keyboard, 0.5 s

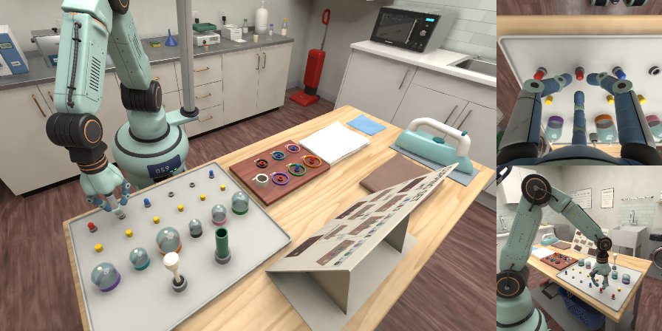R -352 531 427, 1 100 0, 99 -1 12, 27, tips 0 -21 147, 19 11 147, -19 11 147. Base. Camera 588, 2 65 76, 100 -4 0

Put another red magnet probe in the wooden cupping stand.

> a1 f15 w3 x1
